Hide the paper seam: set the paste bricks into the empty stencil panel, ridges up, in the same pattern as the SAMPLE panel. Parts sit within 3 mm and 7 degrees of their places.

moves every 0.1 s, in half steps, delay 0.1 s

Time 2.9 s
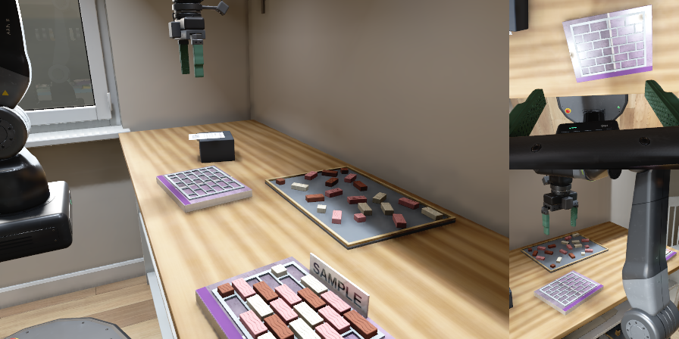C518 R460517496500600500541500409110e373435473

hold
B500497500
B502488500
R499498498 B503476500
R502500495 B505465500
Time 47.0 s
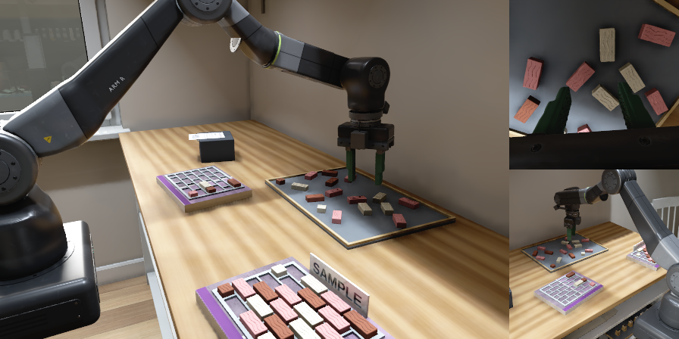C518 R563574453506600499578495438051e474477436

R592522486507536501500
R580524489507534501500
R558520492506526499500
R533516494504514498500
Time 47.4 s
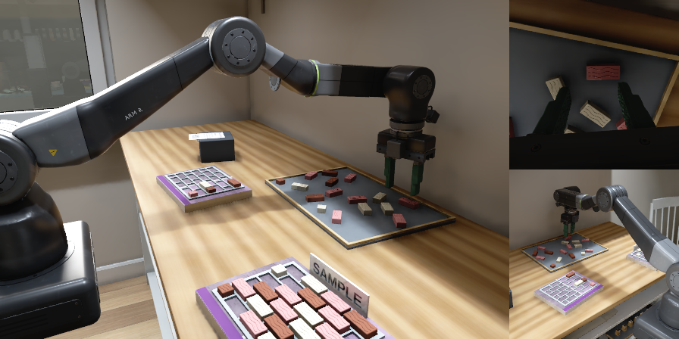C518 R582580450505600503559500419051e488500435

R513508499501506497500
hold
hold
R498500501500500500500
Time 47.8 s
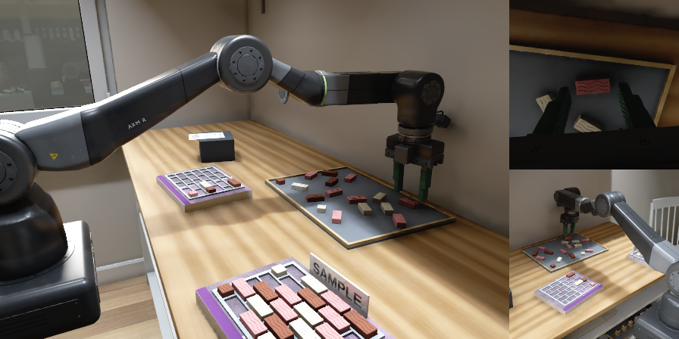C518 R585581450506600504555500417051e491507434

hold
R497498499
hold
R497498499
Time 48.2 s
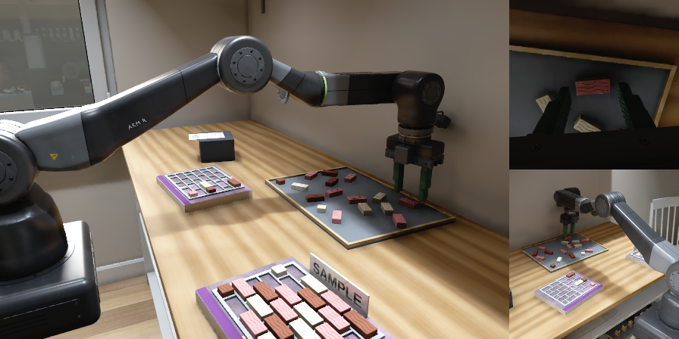C518 R585581450506600504555500417051e491507434

R498506501499500503500
R498514501
R498518501
R498514501
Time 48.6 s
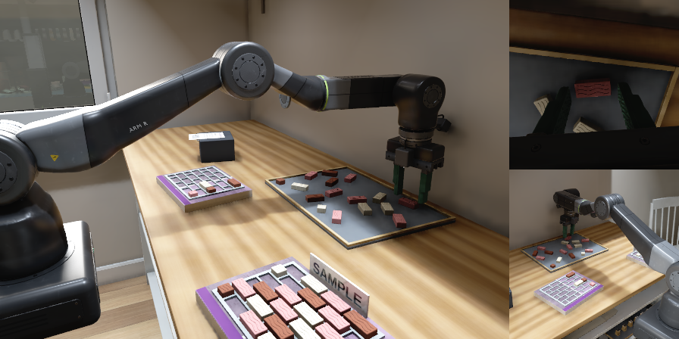C518 R585584450504600503555500417051e492510434

R498512501
R498508501
R497504499
hold
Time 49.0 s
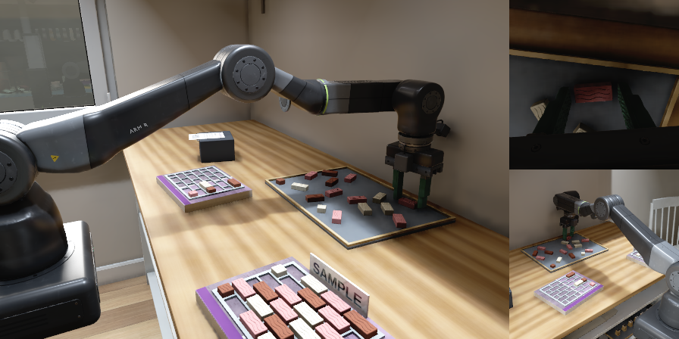C518 R585586450504600503555500417051e492511435

hold
R497498499498500501460
R498498501498500501460
R498498501500500500460
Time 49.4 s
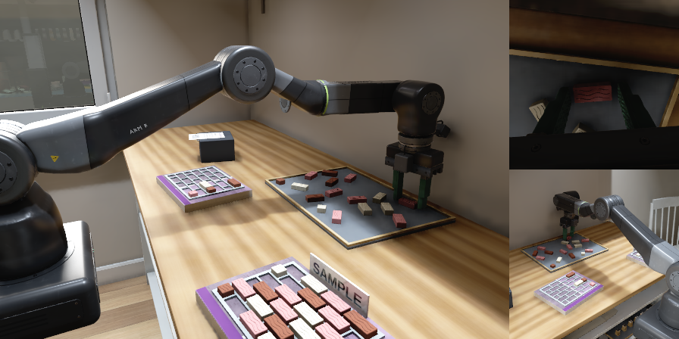C518 R585587450504600503555500417051e492511435

hold
hold
R497498499500500500490
R498498501500500500490
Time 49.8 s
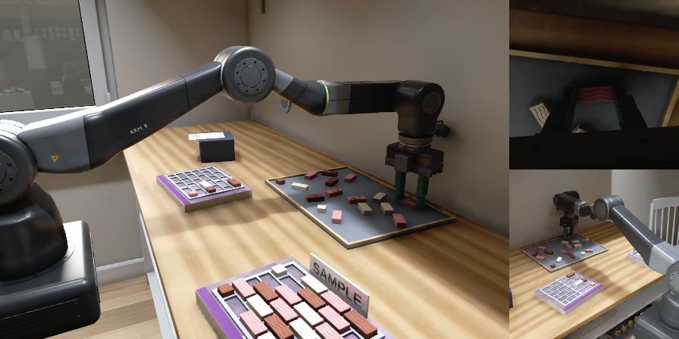C518 R585587450504600503555500417040e492512435

R498498501500500500490
hold
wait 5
R496496500
hold
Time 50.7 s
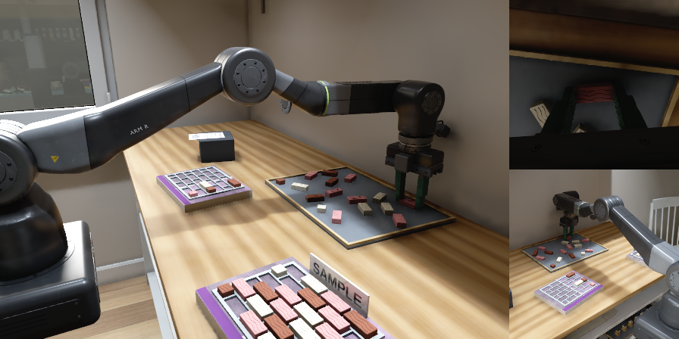C518 R585587450504600503555500417040e492512435

hold
hold
R497484499
R494466501
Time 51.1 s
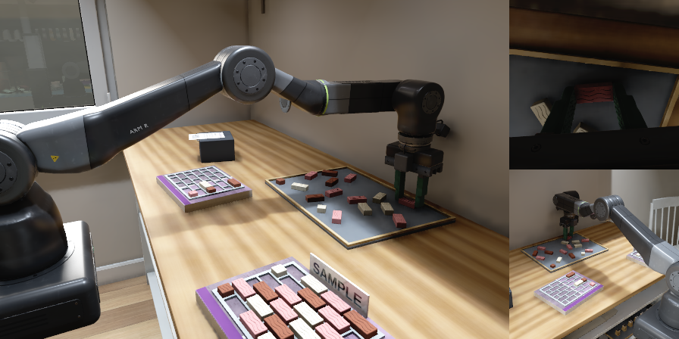C518 R585586450504600503555500417040e492511435

R484450503
R467448506
R443456510500502500500
R423474514
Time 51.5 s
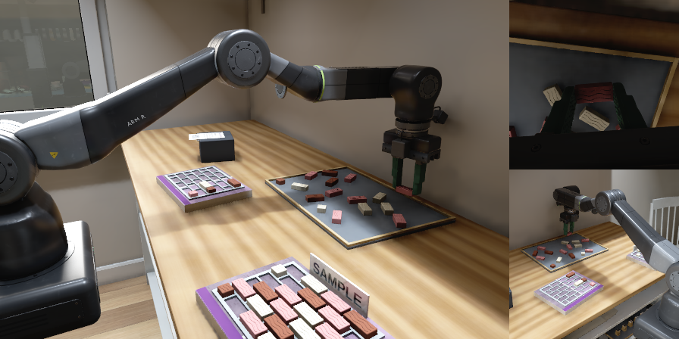C518 R582577451504600503555500417040e489502435

R407486517500502500500
R400494520500502500500
R397496519
R397498519500502500500
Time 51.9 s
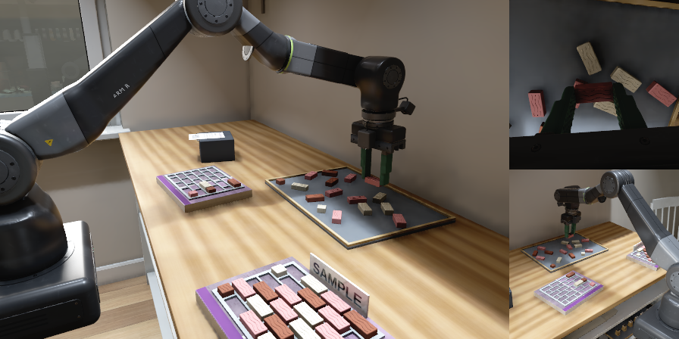C518 R563574455504600503554500416040e476480435

R397498519
R395498520
R397498519499502503500
R397496519
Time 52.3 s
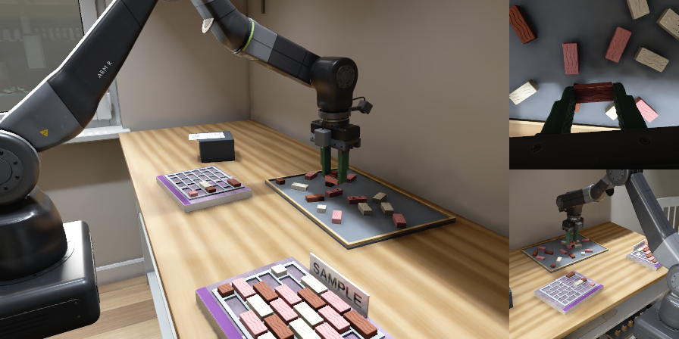C518 R540574459505600503553500415040e462465436

R397496519501502502500
R397496519
R397498519500502500500
R397498519500502500500
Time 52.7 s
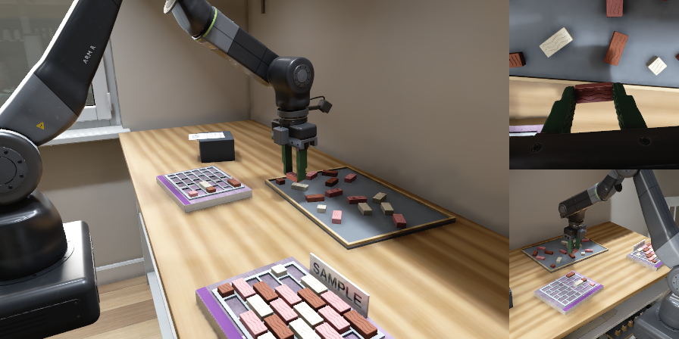C518 R518574463504600503552500414040e449455437

R397498519500502500500
R397500519
R399506518501502502500
R402510517501502502500
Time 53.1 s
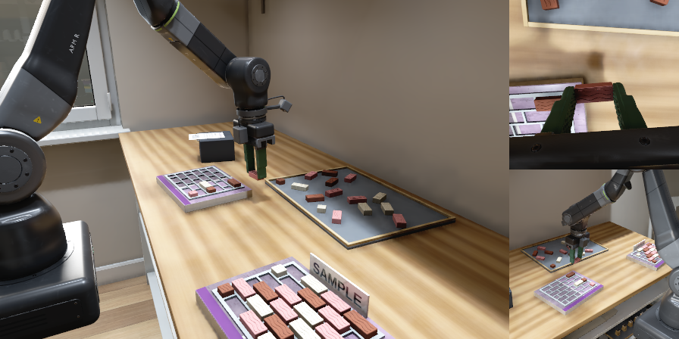C518 R496574468505600502550500414040e435448438

R412512515
R429512512500502500500
R453512508
R476508504
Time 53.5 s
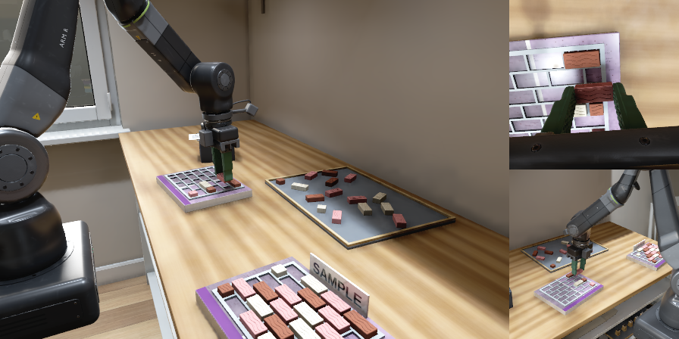C518 R477576471505600502549500413040e426445439

hold
hold
R499500498
hold
hold
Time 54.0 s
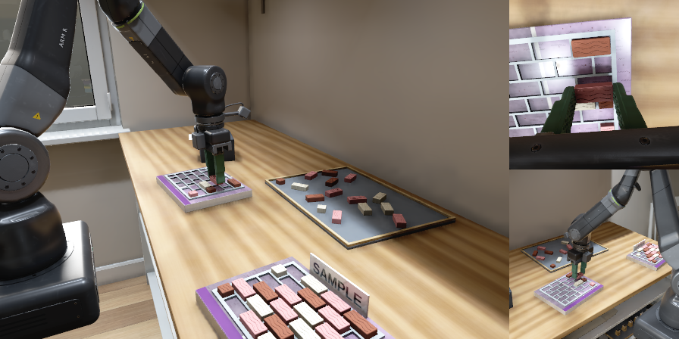C518 R474578472505600502549500413040e425445440

R499498498
R501498497
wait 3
R499506498
R501512497
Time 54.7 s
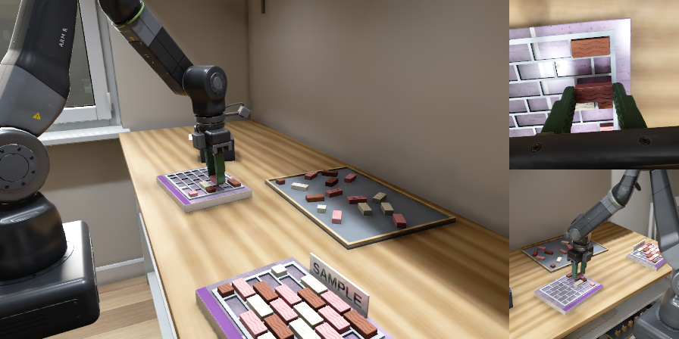C518 R474578472505600502549500413040e425445440

R501514497
R498512496
R497510497
R499506498
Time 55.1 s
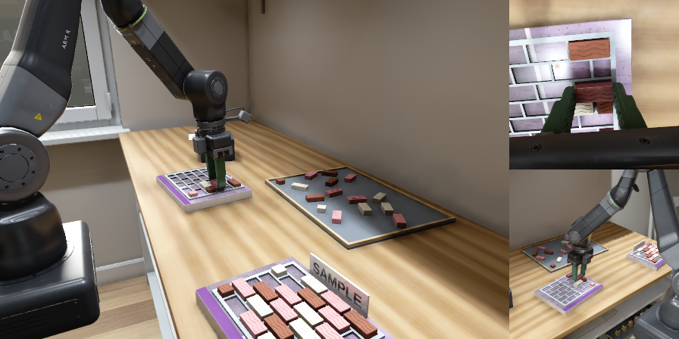C518 R474581472504600502549500413040e427446441

R500504500
R500504500
hold
hold
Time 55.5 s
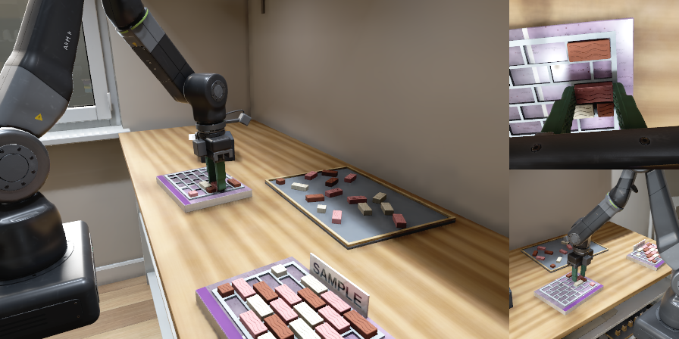C518 R474582472505600502549500413040e428447442

hold
R499498498500500500511
hold
hold
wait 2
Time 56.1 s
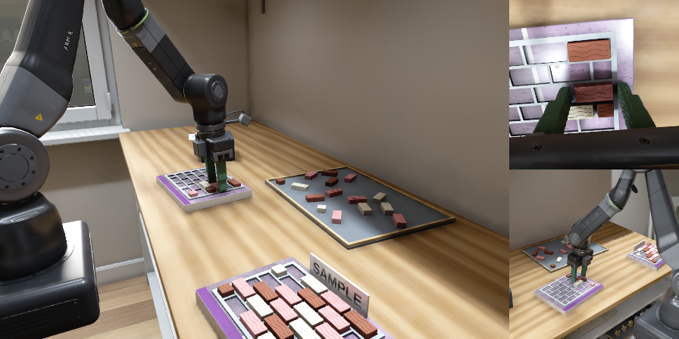C518 R474582472505600502549500413051e428447442

hold
R499494498
R499484498
R506474493500504500500
R519468487501508502500
R538470477501514502500
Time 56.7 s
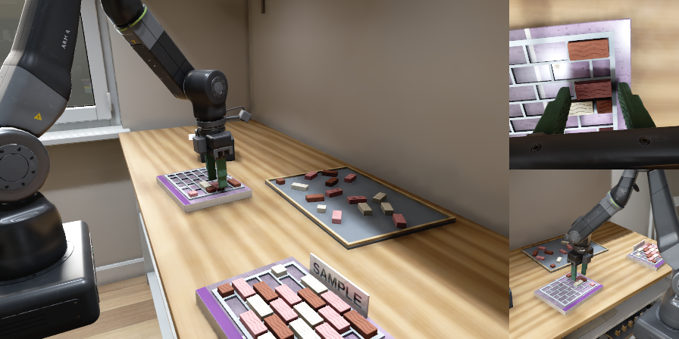C518 R475579471505600502548500412051e426446440

R559478465501522502500
R573488457501526502500
R583496455501526502500
R584498452499526503500
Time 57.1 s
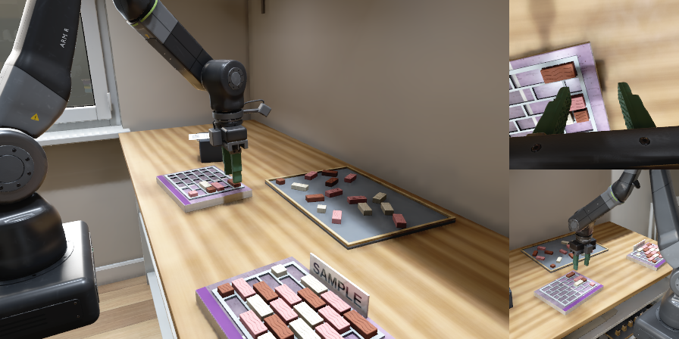C518 R487575465503600503534501406051e431446436

R586500451498528501500
R586498451498528501500
R584498452500528500500
R583498450500528500500
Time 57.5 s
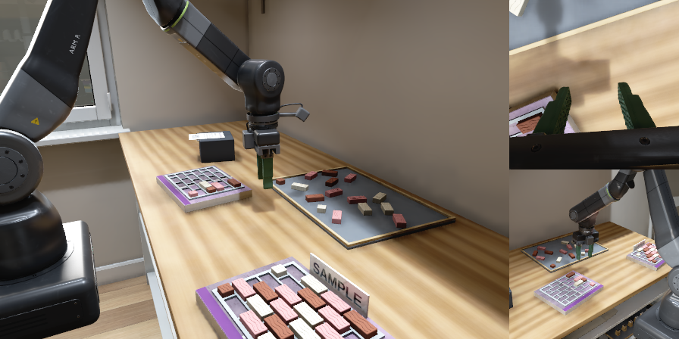C518 R506574454502600501514501401051e443450433

R585500449498526501500
R586506451498526501500
R584516452498526501500
R575520456500526500500
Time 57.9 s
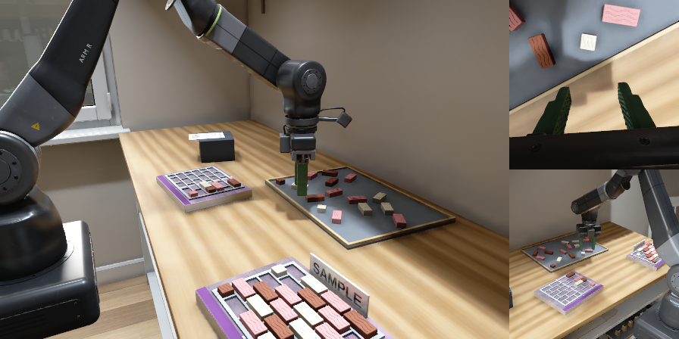C518 R524575444501600501494501400051e455456429

R564524463500524500500
R547522473500520500500
R526518484498512501500
R510510493
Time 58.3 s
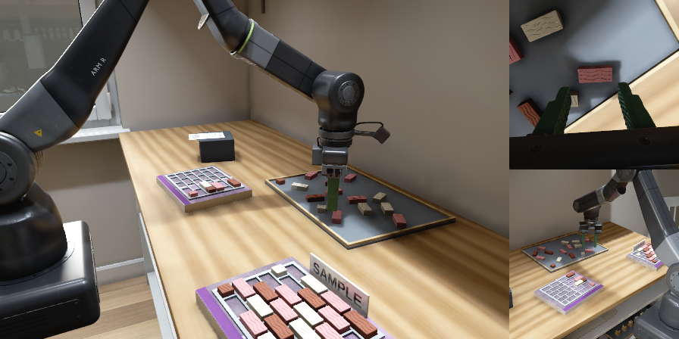C518 R539580436499600501476500403051e466465427

R504502498
hold
hold
hold
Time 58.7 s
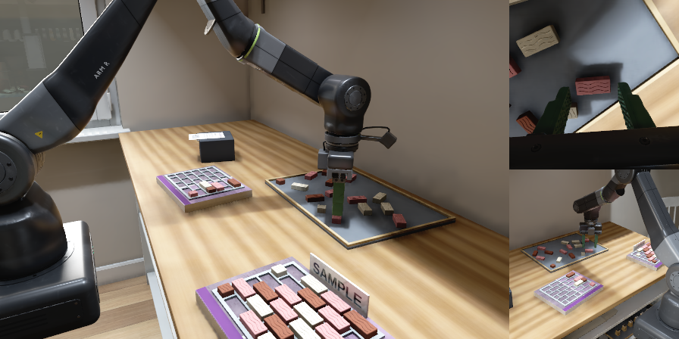C518 R541582435499600500474500403051e468467427

hold
hold
R496498502
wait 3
R498506501
R498514501502502499500
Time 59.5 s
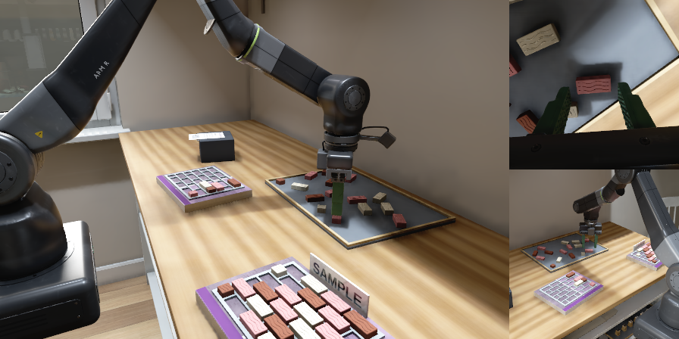C518 R540582435499600500474500403051e467466427

R498518501
R499516498500500500500
R500512500
R498508501
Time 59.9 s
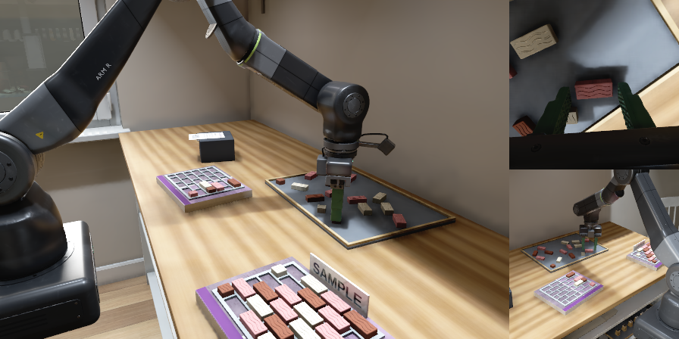C518 R540585435499600500474500404051e469468427

R498504501
hold
R497498499500500500460
R497498499500500500460
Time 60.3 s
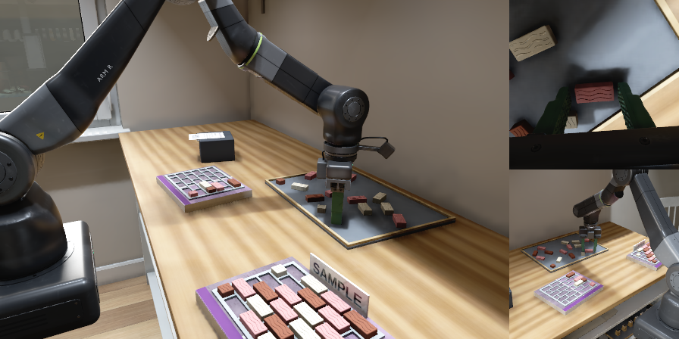C518 R540587435499600500474500404051e470469427

R498498501500500500460
hold
hold
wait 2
R499500498500500500460
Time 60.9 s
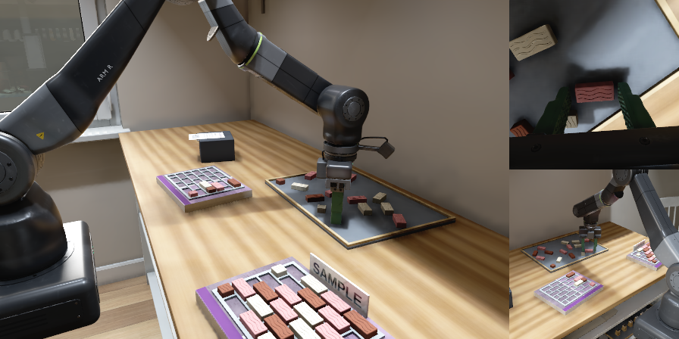C518 R540587435499600500474500404045e470469427

R499498498500500500490
R497498499500500500490
R498498501499500498490
hold
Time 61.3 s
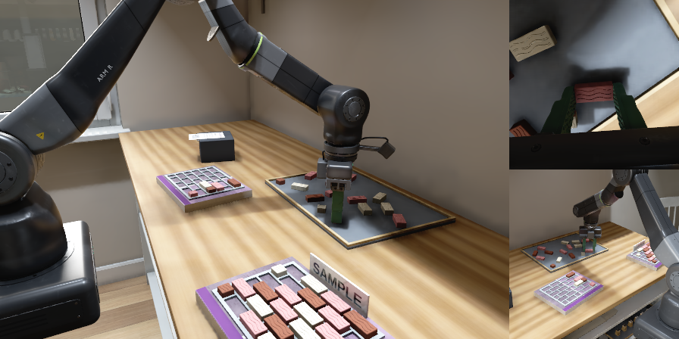C518 R540587435499600500474500404040e470469427

hold
hold
hold
R497484499
R496466500
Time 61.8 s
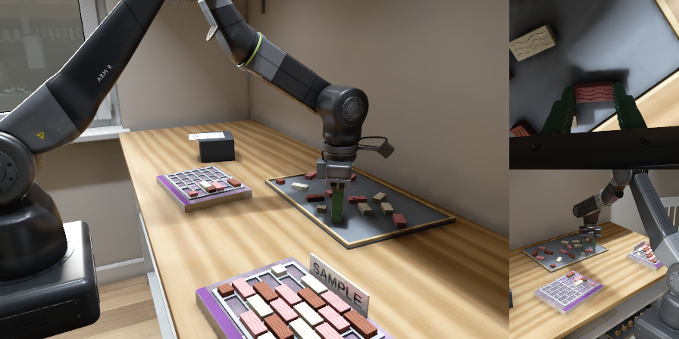C518 R540587435500600500474500404040e469469428

R488450507500496500500
R475446518500490500500
R453458532500482500500
R435476542500476500500
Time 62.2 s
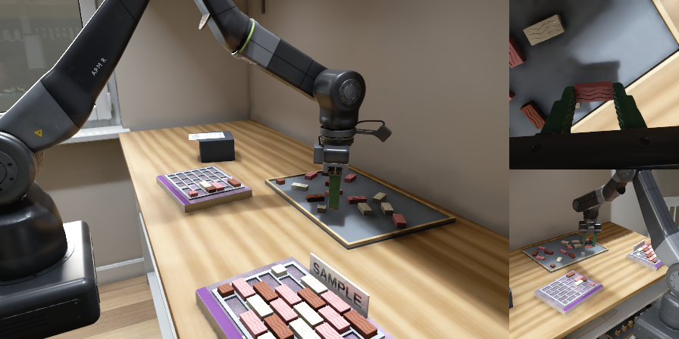C518 R538578437500600500477500403040e464463427

R422490552500474500500
R416496557501472502500
R415496559501472502500
R414496558500472500500
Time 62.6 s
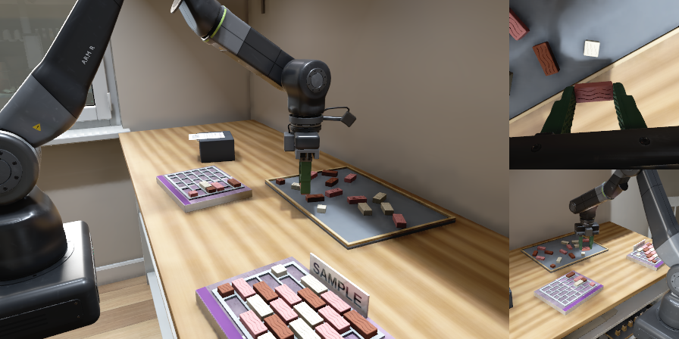C518 R522575448500600500496500400040e453456431

R414498558500472500500
R414498558501472502500
R414498558501474502500
R414500558500474500500
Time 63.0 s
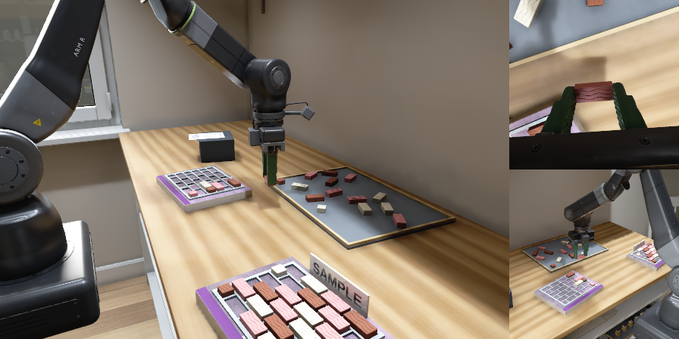C518 R504574461500600500518500402040e442451436

R416504557502472499500
R417510554503472501500
R427512548501474502500
R441514539500478500500
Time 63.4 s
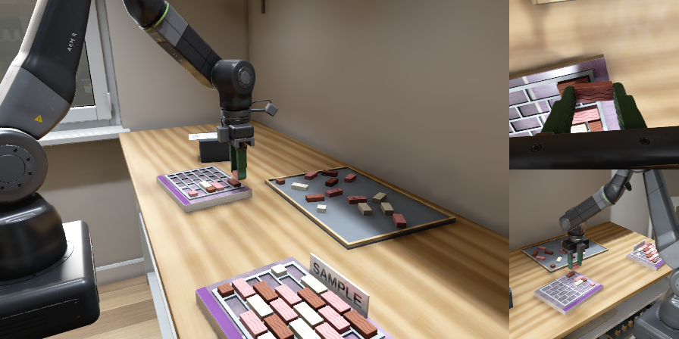C518 R485575473500600500538500407040e432448441

R460512524501486502500
R480506513501492502500
R493502503
hold
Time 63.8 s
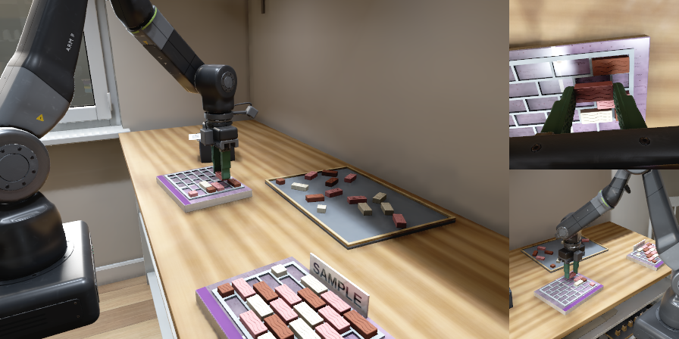C518 R476578480499600500548500412040e428448445

hold
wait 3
R501500497
hold
hold
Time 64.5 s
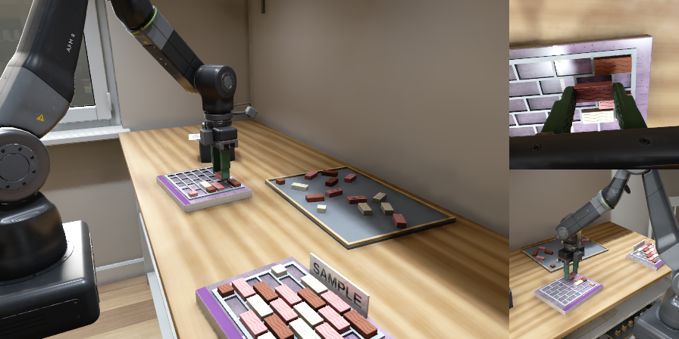C518 R476578480499600500549500413040e428449445

hold
R499504498
R499512498
R498514496
R498512496
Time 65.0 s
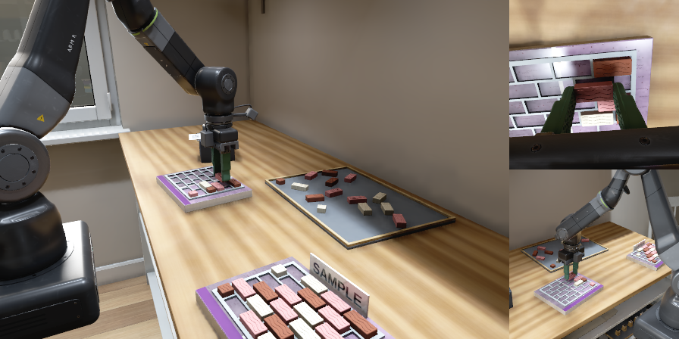C518 R477580480499600500549500413040e429449446

R499508498
R499506498
R497506499
R497504499
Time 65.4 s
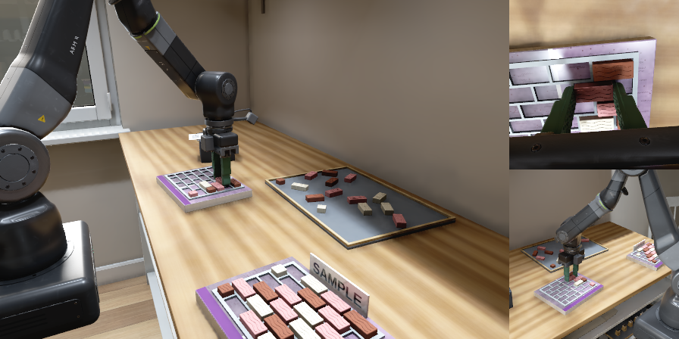C518 R477582479499600500549500413040e430450447

R499502498
hold
hold
R499500498502500499511
hold
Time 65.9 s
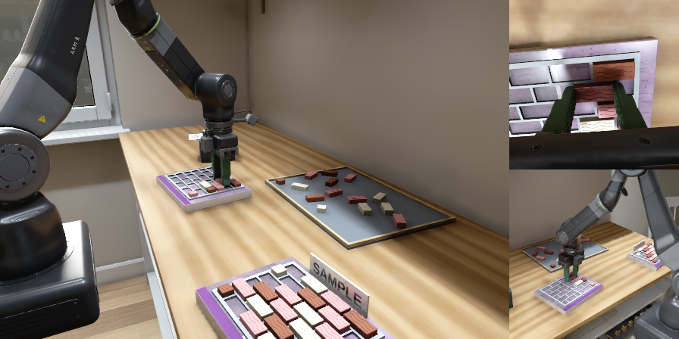C518 R476583479499600500549500413040e430451447

R499500498500500500500
hold
hold
hold
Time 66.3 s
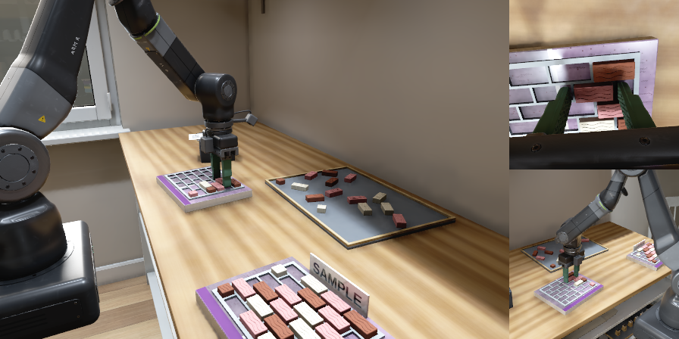C518 R476583479500600500549500413051e430451447

R499494498
R499484498
R507474495500496500500
R521466488500488500500
